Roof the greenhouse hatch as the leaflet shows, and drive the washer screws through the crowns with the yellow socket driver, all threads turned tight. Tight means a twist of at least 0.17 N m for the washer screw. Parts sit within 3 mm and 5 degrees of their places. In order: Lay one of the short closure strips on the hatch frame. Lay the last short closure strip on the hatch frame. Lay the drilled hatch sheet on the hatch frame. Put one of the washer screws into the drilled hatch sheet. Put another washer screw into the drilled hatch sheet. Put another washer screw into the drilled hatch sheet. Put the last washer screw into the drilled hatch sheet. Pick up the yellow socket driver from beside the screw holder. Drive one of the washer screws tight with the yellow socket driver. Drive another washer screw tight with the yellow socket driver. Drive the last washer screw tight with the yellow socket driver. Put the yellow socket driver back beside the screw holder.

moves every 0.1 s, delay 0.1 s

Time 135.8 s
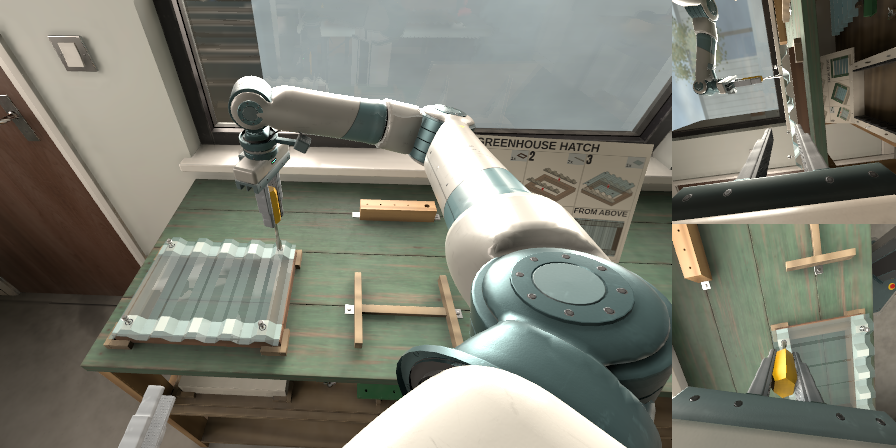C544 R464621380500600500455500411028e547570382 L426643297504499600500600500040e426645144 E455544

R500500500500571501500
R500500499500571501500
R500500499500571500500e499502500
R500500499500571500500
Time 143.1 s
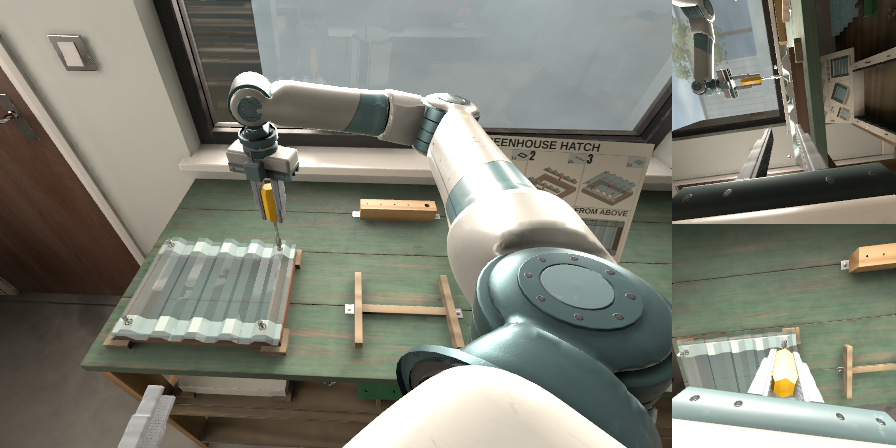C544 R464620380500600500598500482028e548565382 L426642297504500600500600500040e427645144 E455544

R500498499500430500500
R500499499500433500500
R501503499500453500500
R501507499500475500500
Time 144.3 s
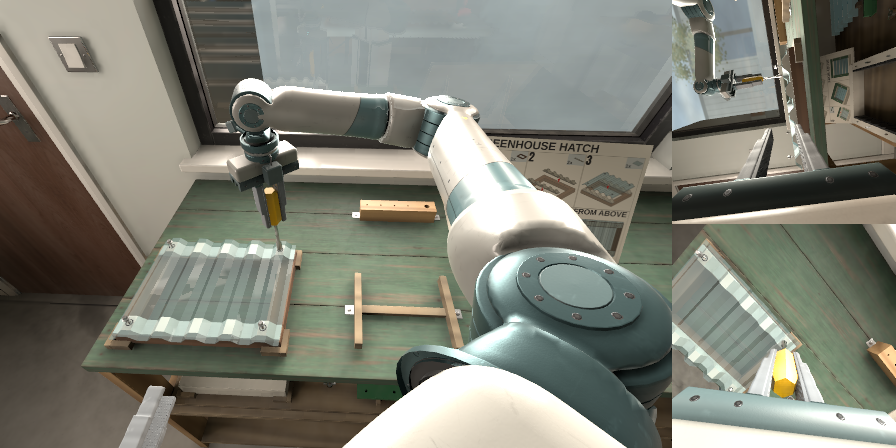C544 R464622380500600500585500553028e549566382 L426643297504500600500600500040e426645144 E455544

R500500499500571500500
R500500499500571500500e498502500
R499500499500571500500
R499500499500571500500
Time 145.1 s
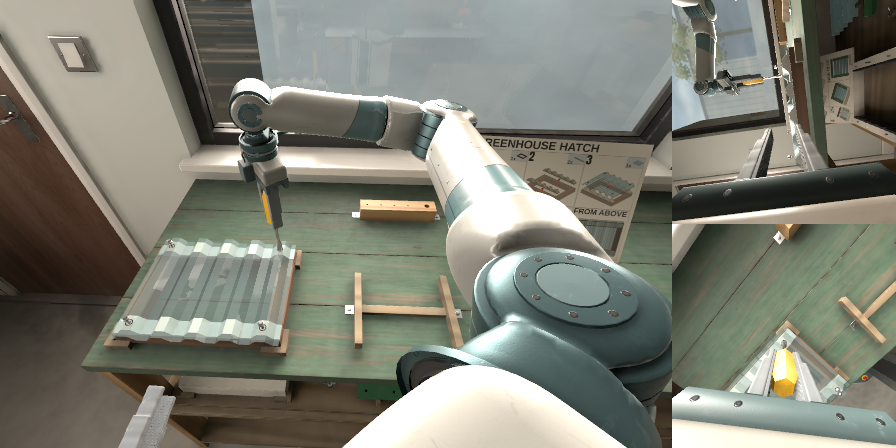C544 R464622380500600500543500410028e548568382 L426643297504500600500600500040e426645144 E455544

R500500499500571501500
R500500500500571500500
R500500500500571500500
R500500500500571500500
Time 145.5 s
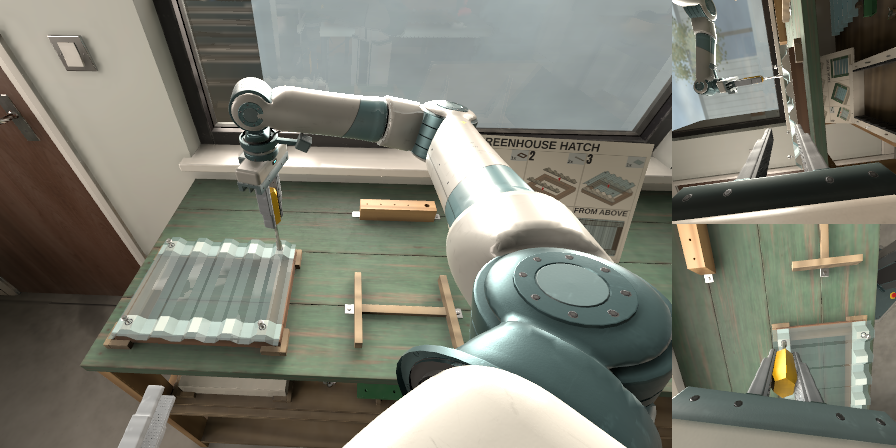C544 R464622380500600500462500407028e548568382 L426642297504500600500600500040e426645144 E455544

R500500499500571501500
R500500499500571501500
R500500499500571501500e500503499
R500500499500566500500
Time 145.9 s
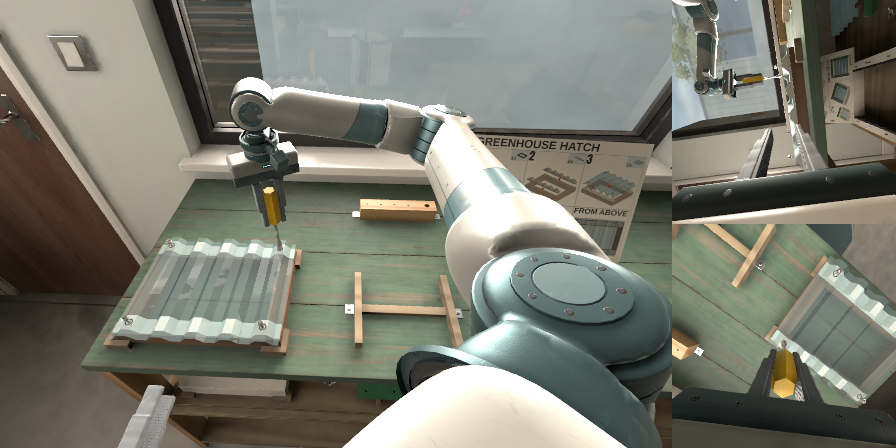C544 R464622380500600500406500466028e548570382 L426642297504500600500600500040e426645144 E455544

R500496499500539500500
R500492499500507501500
R500491499500471501500
R500493499500448501500
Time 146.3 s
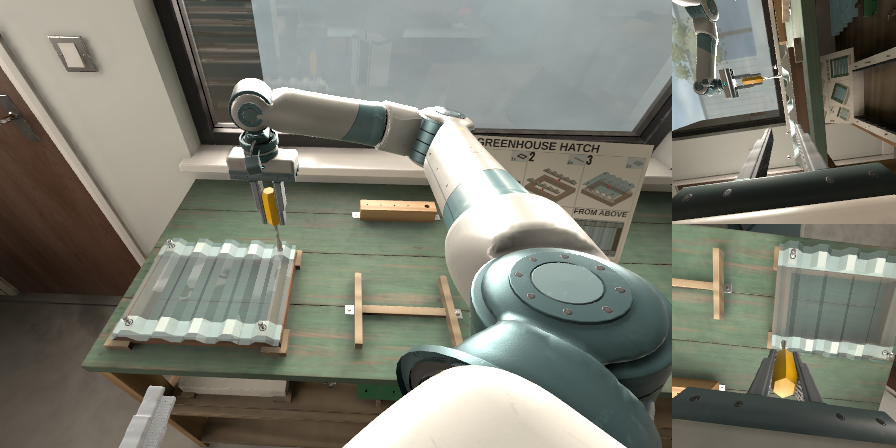C544 R464622380501600500400501508028e547571381 L426643297504500600500600500040e426645144 E455544

R500497499501435500500
R500498499501430500500
R500498499501429500500e499494501
R500498498500429500500
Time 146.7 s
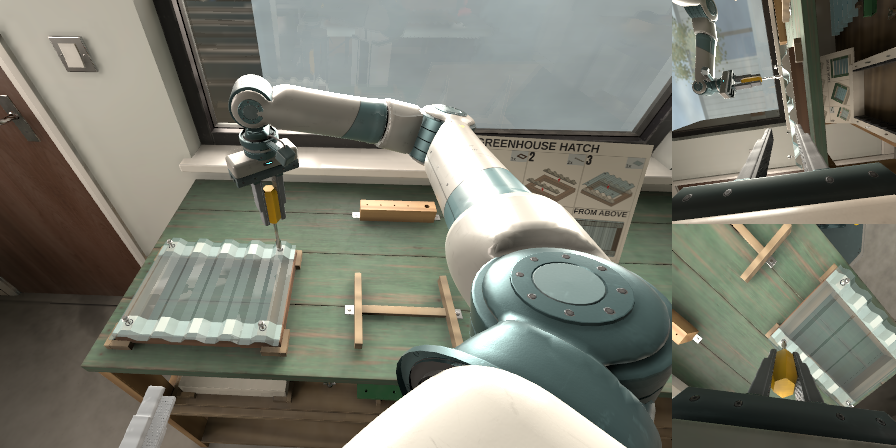C544 R464621380500600500423500436028e548570382 L426643297504500600500600500040e426645144 E455544

R501499498500430500500
R500499498500430500500
R500499499501429500500
R500499499501429500500
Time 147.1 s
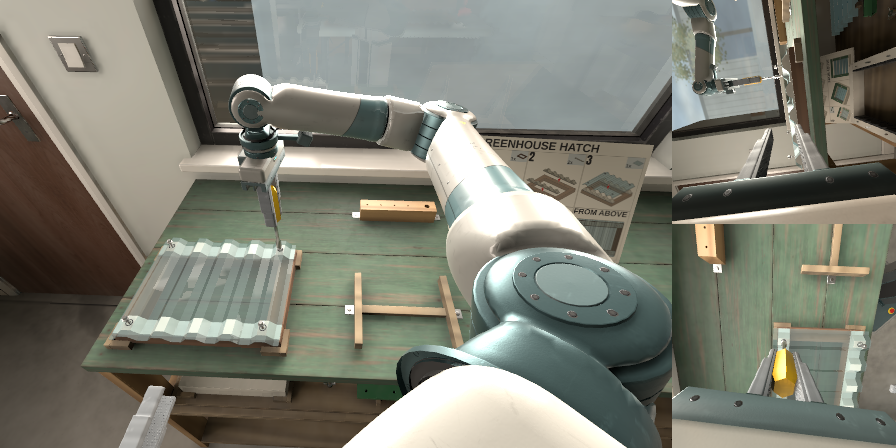C544 R464621380500600499496499400028e548568382 L426643297504500600500600500040e426645144 E455544

R500499499501429500500e500494501
R501498498501429500500
R501498499500429500500
R501498498500429500500
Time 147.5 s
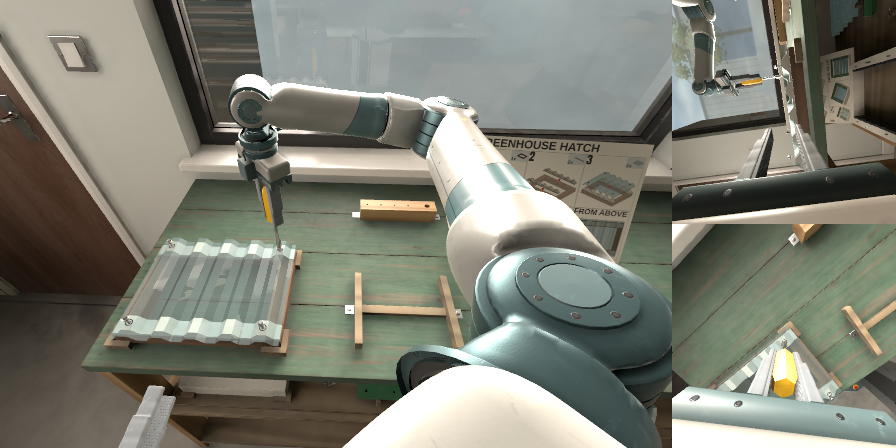C544 R464621380500600500572500430028e548566382 L426643297504500600500600500040e426645144 E455544

R500499499500429500500
R500499499500429500500
R501499499501429500500
R501498499500429500500e500494501
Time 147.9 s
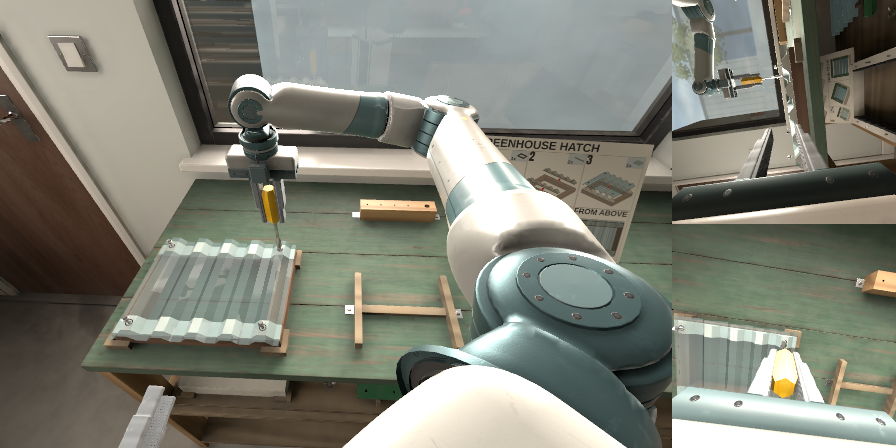C544 R464621380500600500600500507028e548566382 L426643297504500600500600500040e426645144 E455544

R501498499500429500500
R500499499500433500500
R500503499500453501500
R500506499500475501500
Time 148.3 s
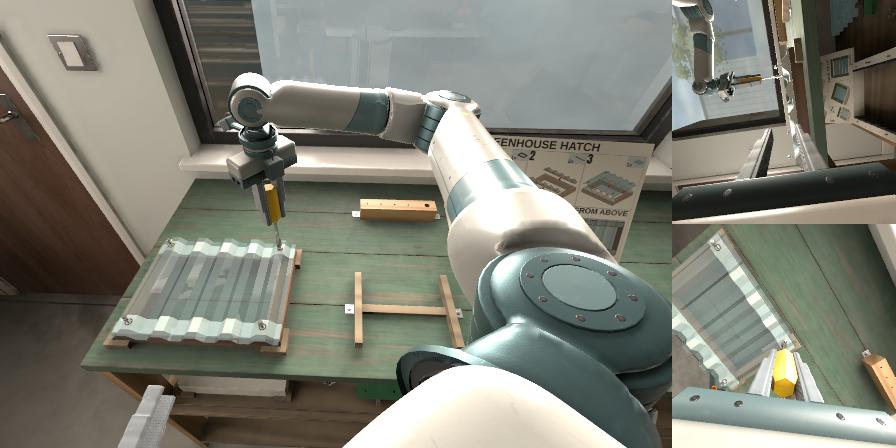C544 R464620380500600500564500577028e548564382 L426642297504500600500600500040e427645144 E455544

R501506499
hold
hold
hold
R500500499500523500500
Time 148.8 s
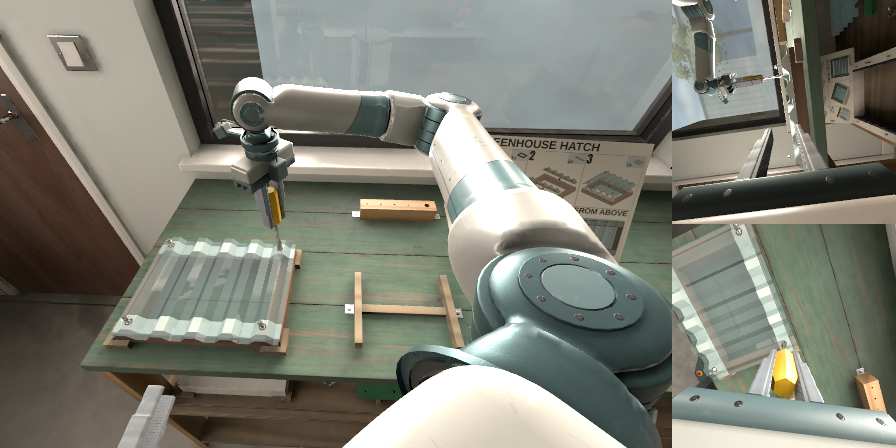C544 R464622380500600500553500585028e549565382 L426642297504500600500600500040e427645144 E455544

R500500499500546500500
R500500499500565500500
R500500498500570500500
R500500498500571500500e499501500
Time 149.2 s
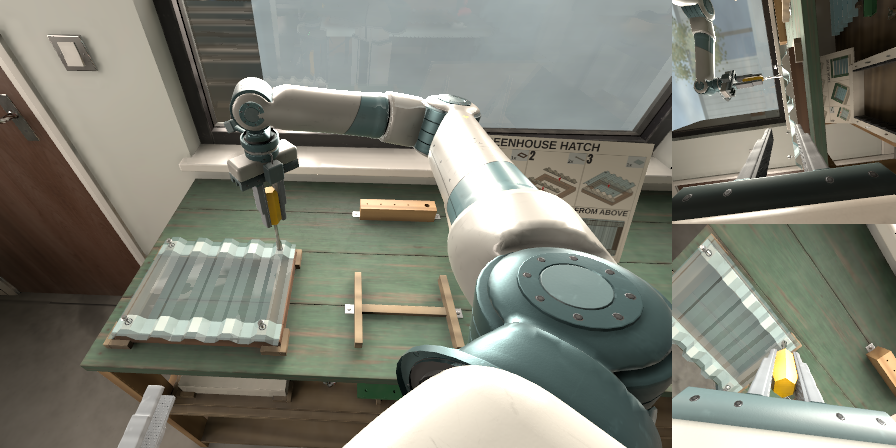C544 R464622380500600500582500557028e549566382 L426642297504500600500600500040e427645144 E455544

R499500499500572500500
R499500499500572500500
R499500499500571500500
R500500499500571500500
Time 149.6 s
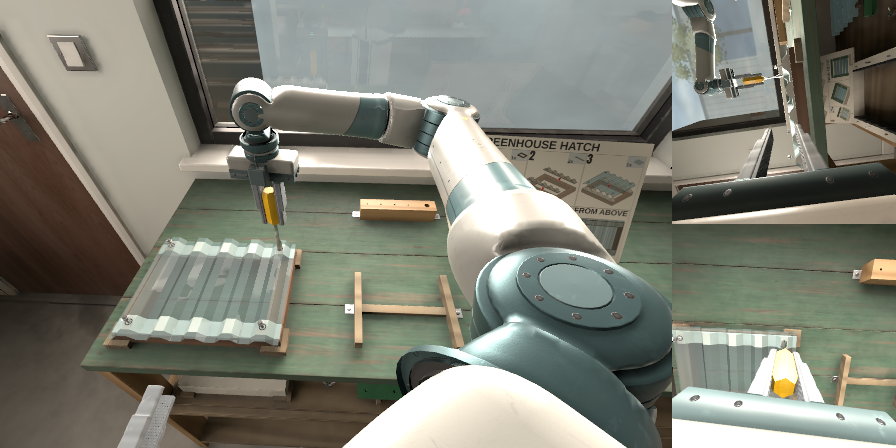C544 R464622380500600500597500476028e548566382 L426642297504500600500600500040e426645144 E455544

R500500499500571501500
R500500499500571501500
R500500499500569500500
R499500499500560500500e498501500
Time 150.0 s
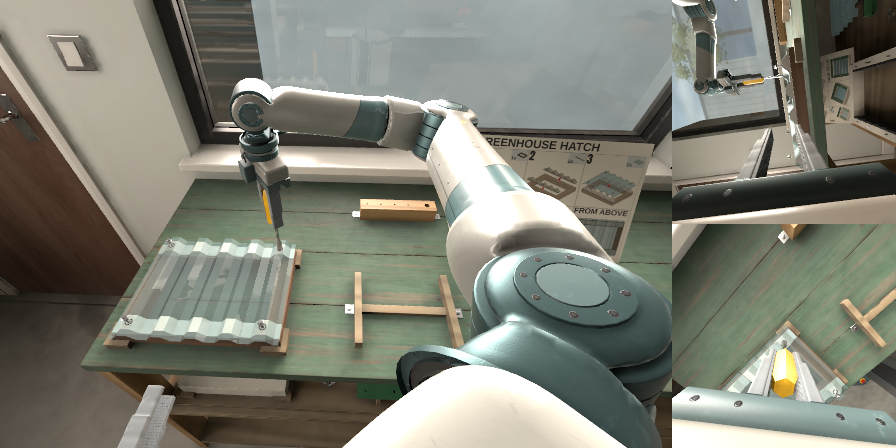C544 R464622380500600500547500412028e548568382 L426642297504500600500600500040e427645144 E455544

R500500499500549500500
R500500499500537501500
R500500499500530501500
R500500499500525501500
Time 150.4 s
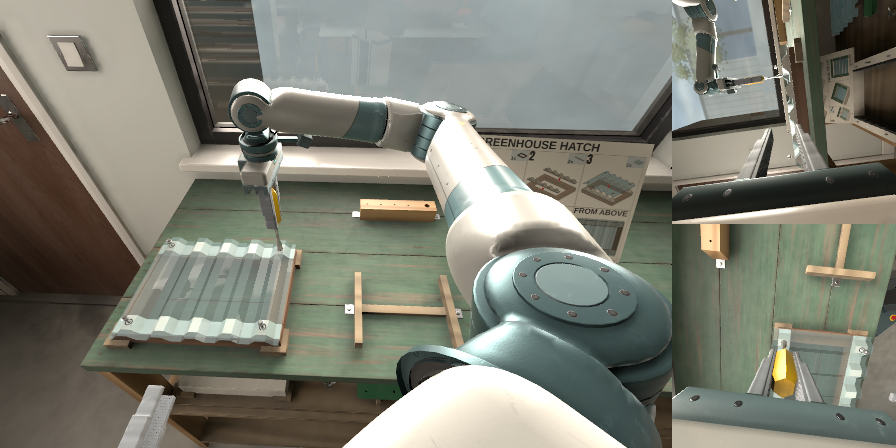C544 R464622380500600500486500401028e548568382 L426642297504500600500600500040e426645144 E455544

R500500499500524500500
R500500499500523500500
R500500499500523500500
R500500499500523501500
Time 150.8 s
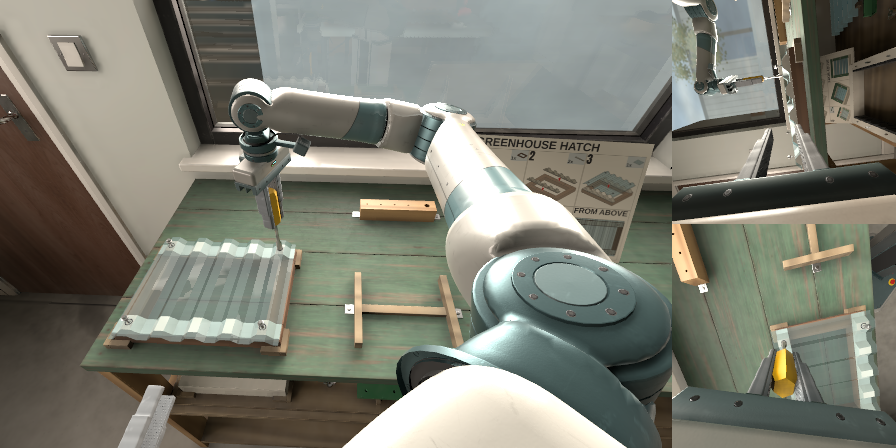C544 R464622380500600500458500409028e548569382 L426642297504500600500600500040e426645144 E455544

R500500499500523501500
R500500499500524501500
R500500500500524501500
R500500500500524500500
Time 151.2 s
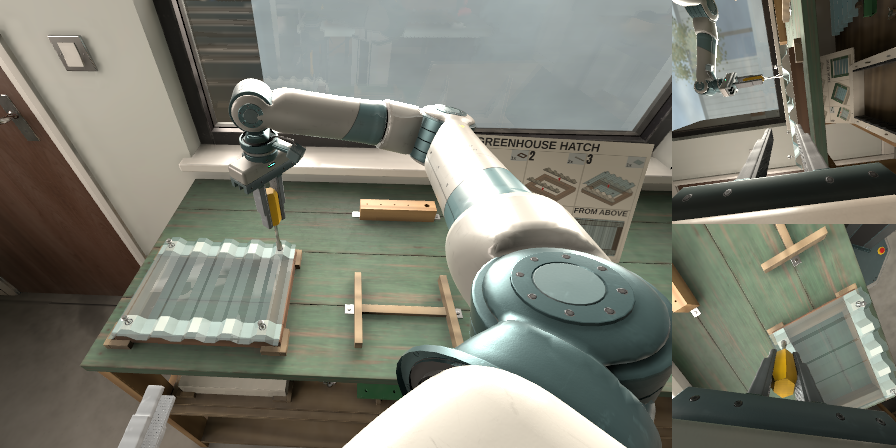C544 R464622380500600500435500424028e548570382 L426642297504500600500600500040e426645144 E455544

R500499499500498500500
hold
hold
hold
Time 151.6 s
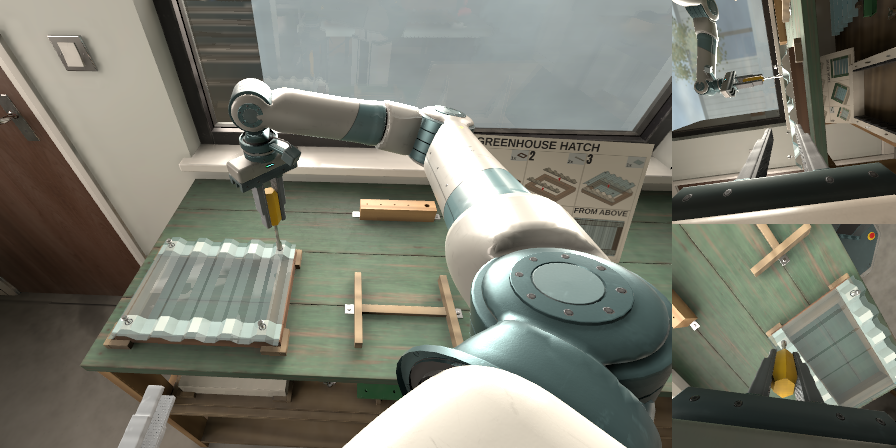C544 R464622380500600500429500430028e547570382 L426642297504500600500600500040e426645144 E455544

hold
R501490499
R500481499500498500500
R494474499500491500500e491485503
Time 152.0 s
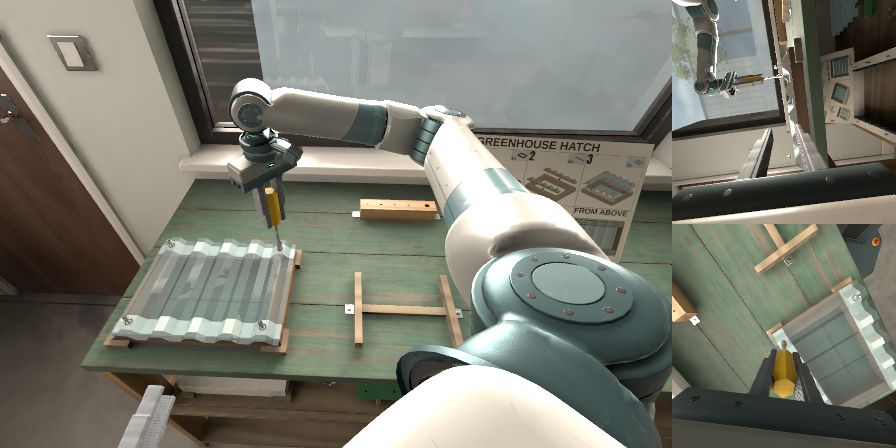C544 R464622380500600500431500428028e548570382 L426642297504500600500600500040e427645144 E455544

R486474499500481500500e484478504
R471478499500468500500e470478504
R456482500501456500500
R443487500501447500500
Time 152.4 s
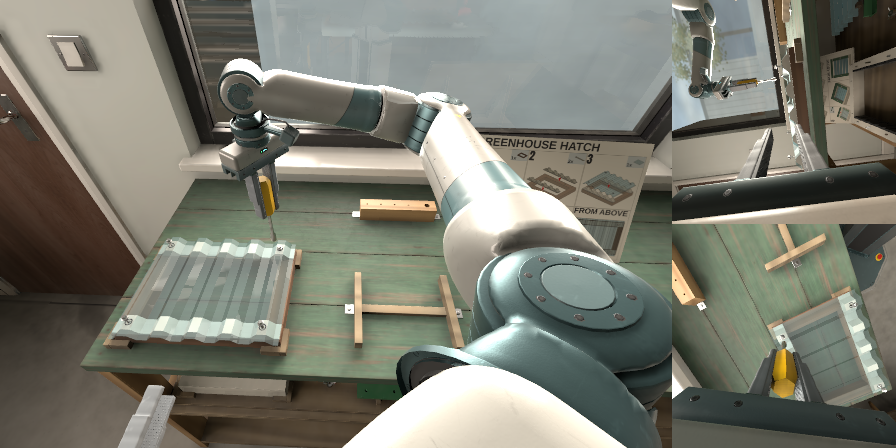C544 R460614381500600500446500416028e543564383 L426642297504500600500600500040e426645144 E455544

R436491501501442500500
R433493501501440501500
R433494501501439501500
R433495501501439501500e435490485
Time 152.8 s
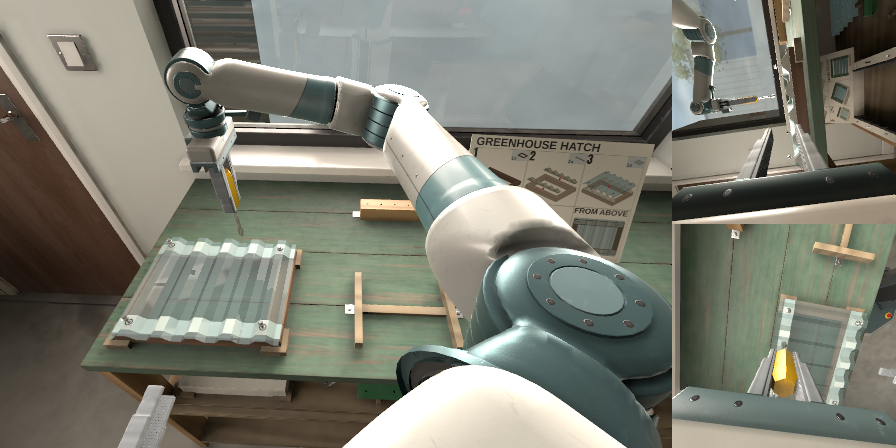C544 R440611381501600499508499400028e523561382 L426642297504500600500600500040e427645144 E455544

R433495500501439501500e435487482 Le498500501
R434496501501439501500e437480479
R435497501501440502500e437479475 Le500504501
R440500502501445502500e441483473
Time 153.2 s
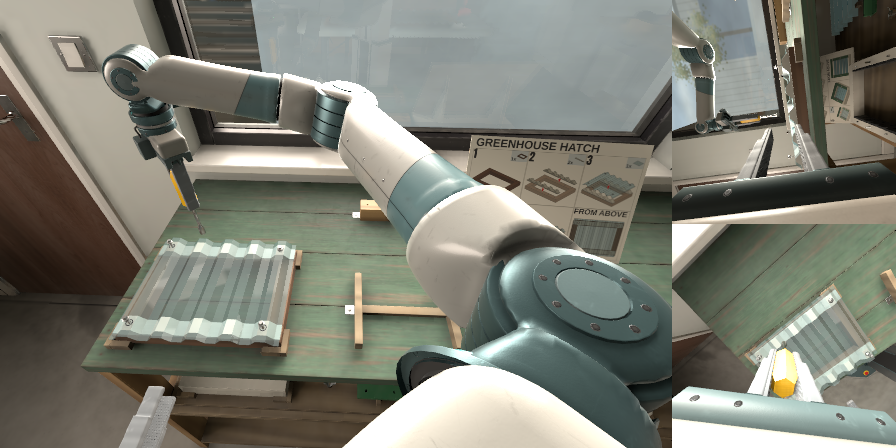C544 R417610381501600499572499430028e500557376 L426643297504500600500600500040e427645144 E455544

R447503501501451502500e445490471
R463511501502462501500
R477514501502473501500
R491512501501485501500
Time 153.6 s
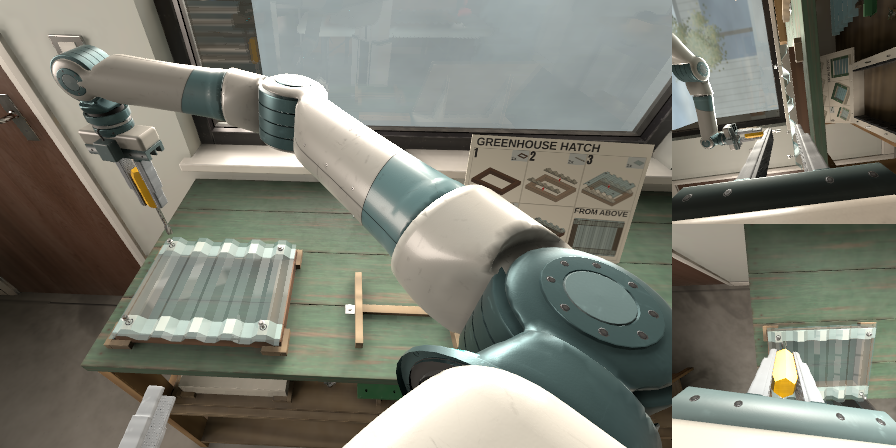C544 R399611382501600499599499483028e482552367 L426643297504499600500600501040e427645144 E455544

hold
R501501500
hold
hold
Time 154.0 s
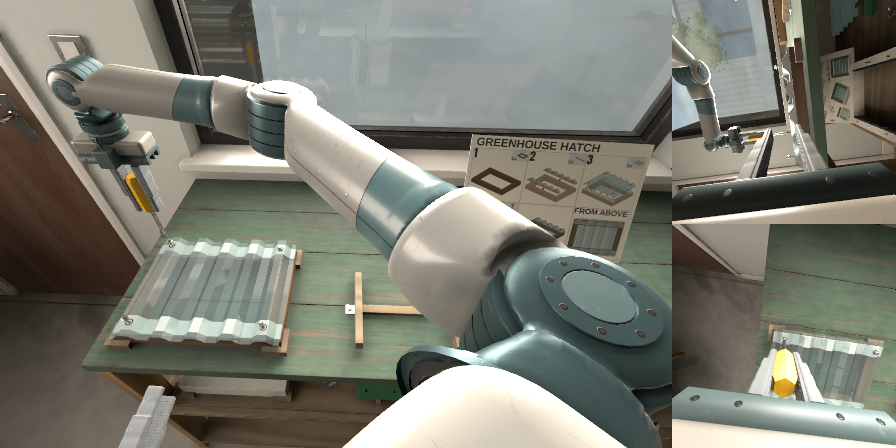C544 R396614382500600500600500496028e479554365 L426643297504499600500600501040e427645144 E455544

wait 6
R502499500
hold
hold
hold
R502503500
R502507501
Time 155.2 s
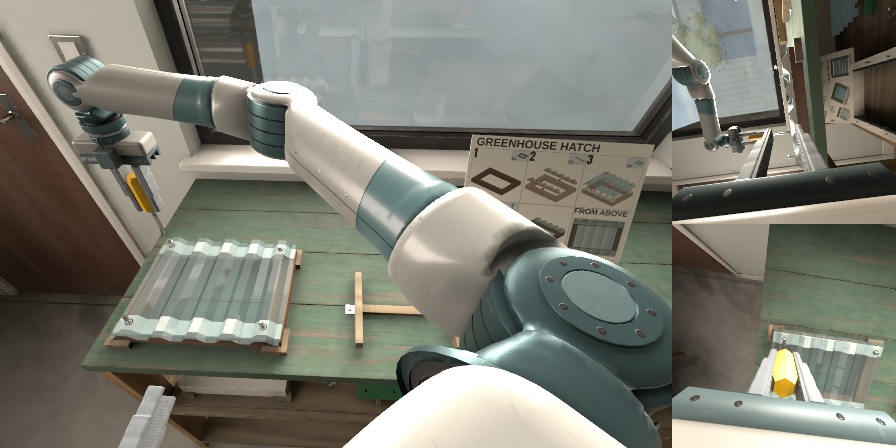C544 R396614382500600500600500496028e480554365 L426643297504499600500600501040e427645144 E455544

R502509501
R502506501
R502504500
R501503500
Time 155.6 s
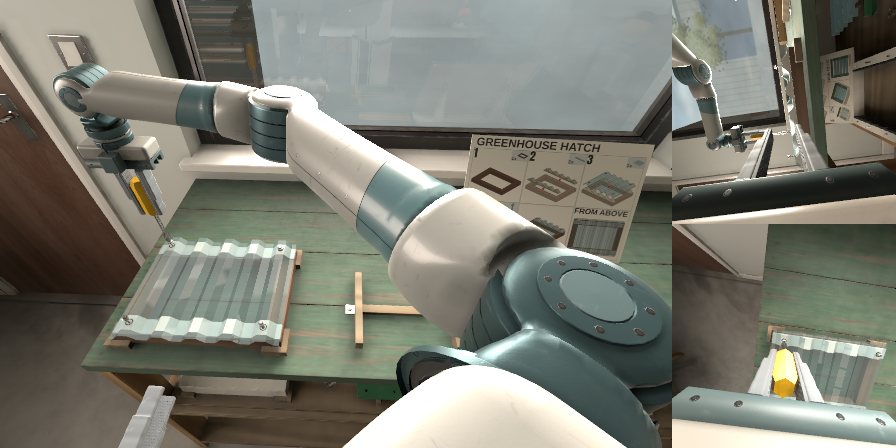C544 R396617383500600500600500496028e480555365 L426643297504499600500600500040e427645144 E455544

R501504499
R501504499
hold
R502502499
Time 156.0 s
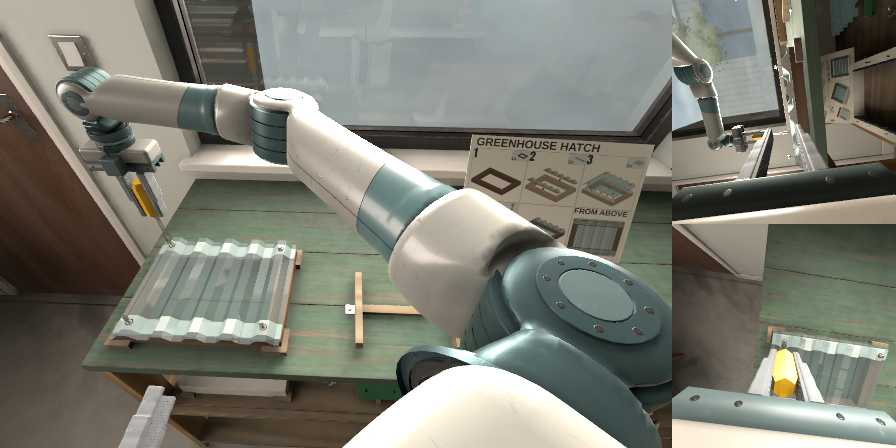C544 R396619383500600500600500496028e480556366 L426643297504499600500600501040e427645144 E455544

hold
hold
R502499499500522499500
R501499499500544499500
R501500499499561499500e496502496
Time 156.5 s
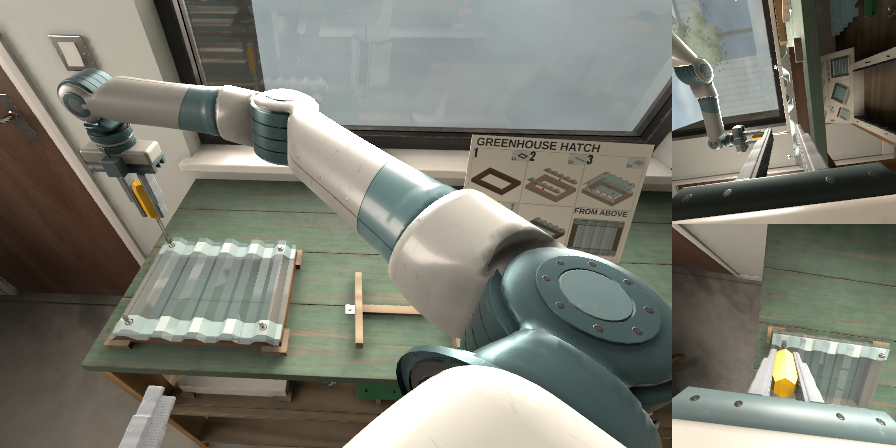C544 R396619383499600500600501491028e480557366 L426643297504499600500600501040e427645144 E455544

R502500499499566500500
R502500499499567500500
R502500499500568500500e497503498
R501500500499568499500
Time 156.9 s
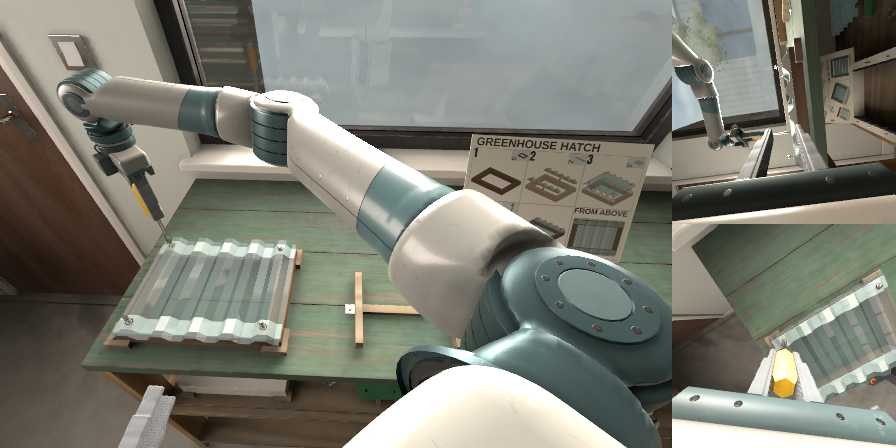C544 R396619383499600500568501426028e480558366 L426642297504499600500600501040e427645144 E455544

R501500500499567499500
R502500500499567500500e496502498
R502500499500567500500
R502500500500568500500
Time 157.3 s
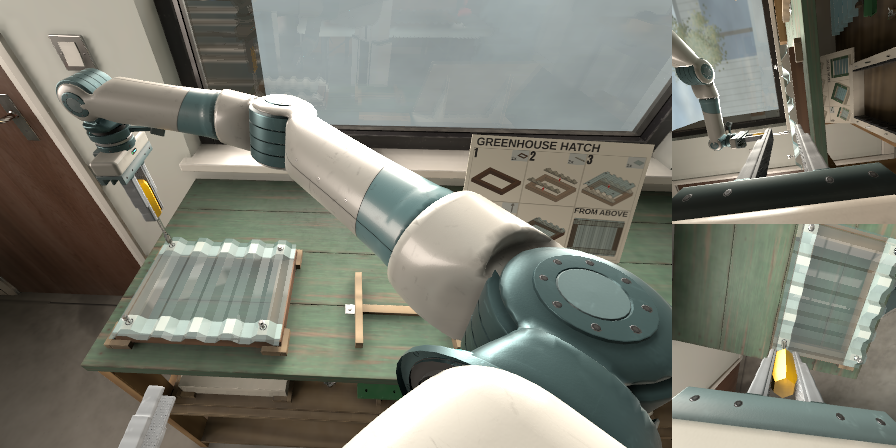C544 R396619383500600500495500400028e479559365 L426643297504499600500600501040e427645144 E455544

R502500500499568500500
R502500500499568500500e496502498
R502500500500568500500
R502500500500567500500
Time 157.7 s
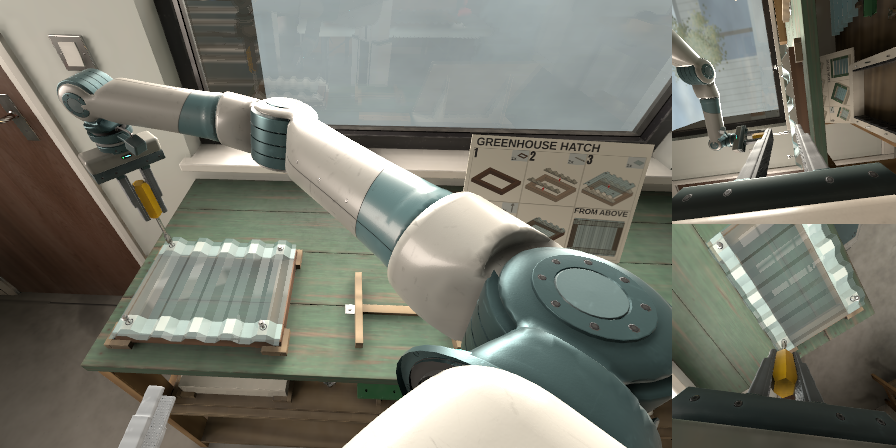C544 R396619383500600500424500434028e479560365 L426643297504499600500600501040e427645144 E455544

R502500500500567500500
R502500500499567500500e497503498
R502500500500568500500
R502500500500568500500
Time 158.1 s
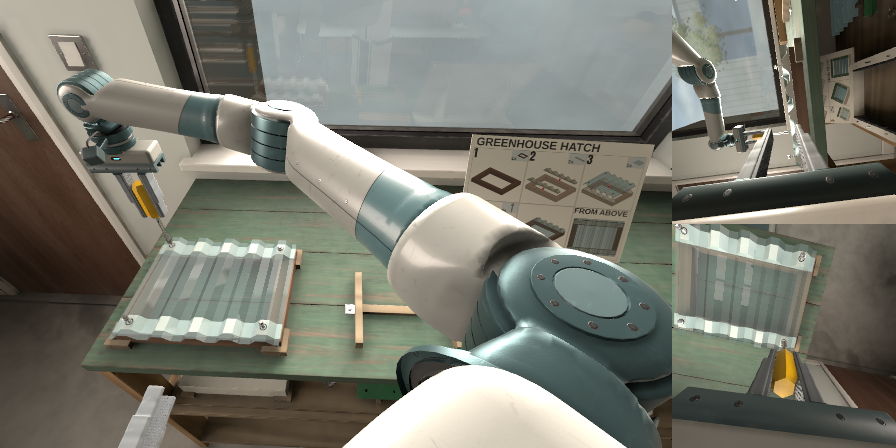C544 R396619383500600500400500508028e479561365 L426643297504499600500600501040e427645144 E455544

R502500499500568500500
R502500500500568500500e498503498
R502499500500563500500
R502495499500537500500
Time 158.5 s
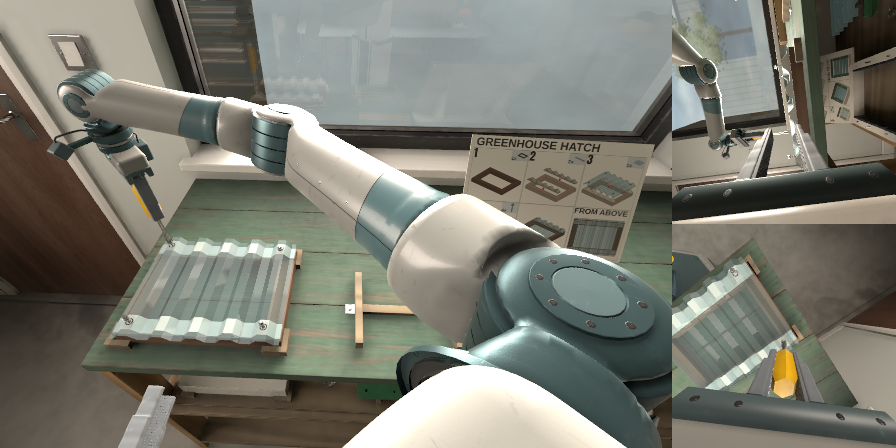C544 R396619383500600500436499577028e479562365 L426642297504499600500600501040e427645144 E455544

R502491499500505500500
R502490499500471500500
R501492499500448499500
R501497499500435500500
